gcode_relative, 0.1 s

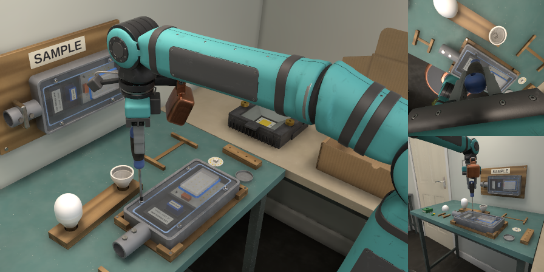R 470 181 212, 0 0 -100, 92 -38 0, 31. Camera -263 468 751, 71 -43 -55, -49 -87 5

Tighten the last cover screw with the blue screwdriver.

G91 G1 X0.1 Y0.1 Z3.4 A0.0 B0.0 C1.9 S21.8
